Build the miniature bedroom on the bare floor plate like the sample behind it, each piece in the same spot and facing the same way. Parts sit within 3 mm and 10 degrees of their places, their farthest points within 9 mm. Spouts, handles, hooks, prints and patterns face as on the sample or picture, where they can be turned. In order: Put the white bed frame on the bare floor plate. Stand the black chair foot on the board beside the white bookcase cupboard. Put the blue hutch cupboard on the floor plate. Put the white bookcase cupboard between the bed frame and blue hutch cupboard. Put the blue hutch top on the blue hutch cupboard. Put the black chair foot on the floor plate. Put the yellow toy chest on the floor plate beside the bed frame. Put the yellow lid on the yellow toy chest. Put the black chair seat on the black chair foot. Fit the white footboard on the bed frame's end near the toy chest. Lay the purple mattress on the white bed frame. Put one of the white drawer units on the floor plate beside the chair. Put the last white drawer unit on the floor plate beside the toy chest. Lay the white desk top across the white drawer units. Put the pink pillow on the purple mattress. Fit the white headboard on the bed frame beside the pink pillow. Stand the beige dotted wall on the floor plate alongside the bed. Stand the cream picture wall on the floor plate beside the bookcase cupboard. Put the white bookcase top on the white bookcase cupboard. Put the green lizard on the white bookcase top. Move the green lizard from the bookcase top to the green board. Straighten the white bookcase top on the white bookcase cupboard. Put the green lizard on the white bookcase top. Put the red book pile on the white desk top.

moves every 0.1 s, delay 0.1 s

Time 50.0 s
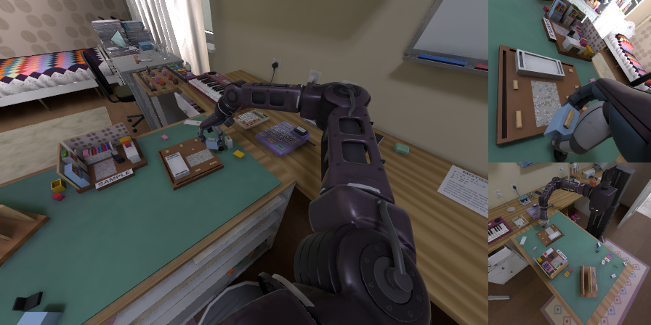C546 R474591367500600501401500512038t513513604i520564605m506564605r491535547l482535543e553542332 E462546

R500500487500482500500
R500500487500481500500
R500500487500481500500
R500500487500481500500
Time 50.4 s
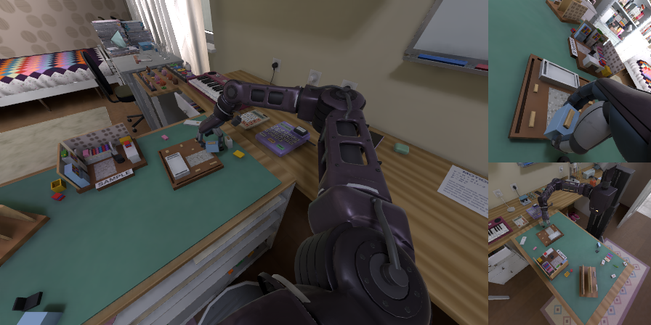C546 R474591362500600501401500485038t513513604i520564605m506564605r491535547l482535543e552544332 E462546

R500501488500482500500e494503502
R501503488500482500500t500514498m500494499r500501500e494503502
R501505488500482500500e492503503
R500507490500484499500
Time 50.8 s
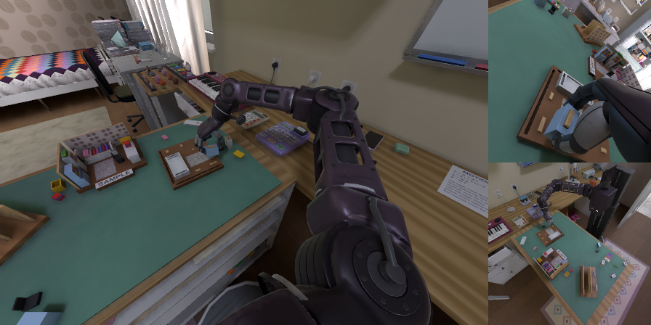C546 R474591358500600501408500462038t512513604i520564605m506564605r491535547l482535543e550545333 E462546

R500512493500489499500
R500515496500494500500
R500511498
hold
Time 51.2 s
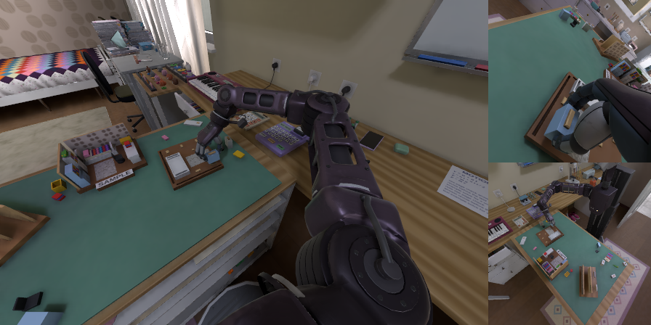C546 R474597355500600501416500446038t512513604i520564605m506565605r491536547l482535543e547547334 E462546

hold
hold
R500502498
R500504497500501501500
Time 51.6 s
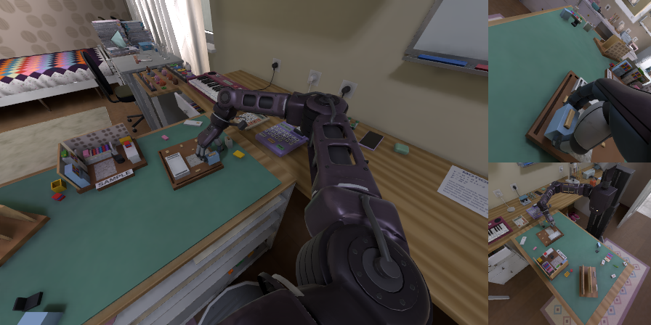C546 R474598355500600501416500446038t512513604i520564605m506565605r491536547l482535543e547548334 E462546

R500504497
R500503498501501500500
R500503499
R500502499t502514498
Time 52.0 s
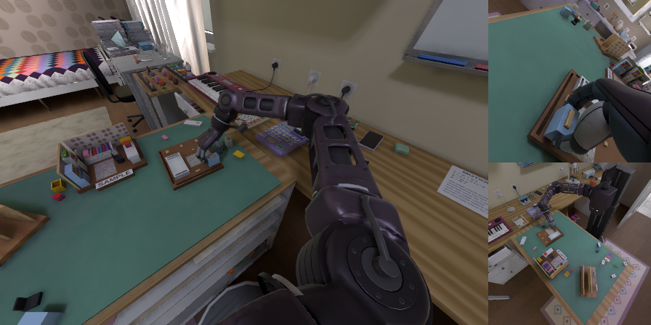C546 R474599355499600501415500447038t512513604i520564605m506565605r491536547l482535543e548548334 E462546

R500502498
R499502498
hold
hold
